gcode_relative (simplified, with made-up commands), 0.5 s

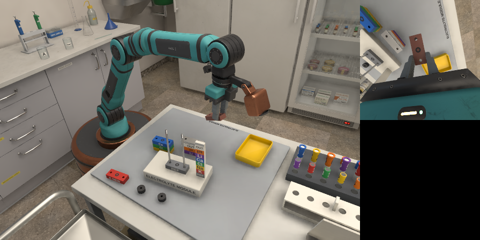R 905 200 151, -7 -2 -100, -21 98 -1, 29. Camera 1478 -253 649, -72 38 -58, 50 86 -7

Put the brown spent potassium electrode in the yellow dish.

G91 G1 X45.4 Y56.4 Z-27.6 A-5.6 B15.3 C53.8 S0.0
